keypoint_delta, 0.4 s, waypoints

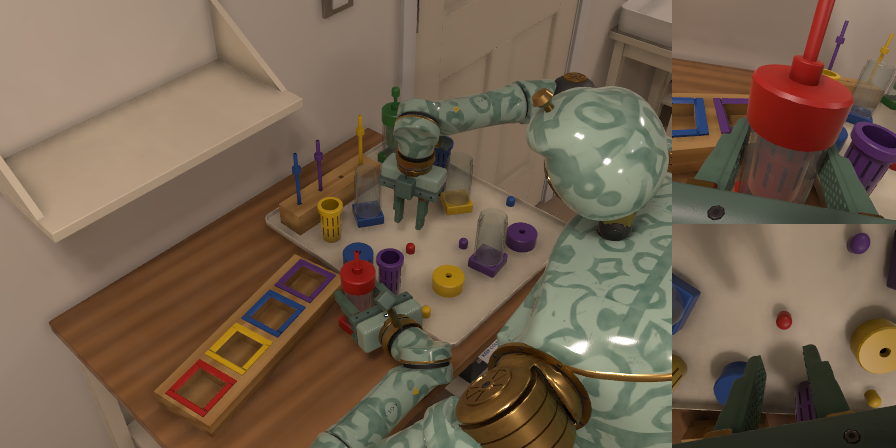R 105 922 1064, -5 100 -3, 87 2 -48, 32. L 2 933 890, -49 13 86, 87 0 50, 54. Base. Camera 1017, -2 66 75, 100 4 0

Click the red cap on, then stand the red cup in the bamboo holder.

R500575502509501506512499512 L500500500491501495508501505 B500500500
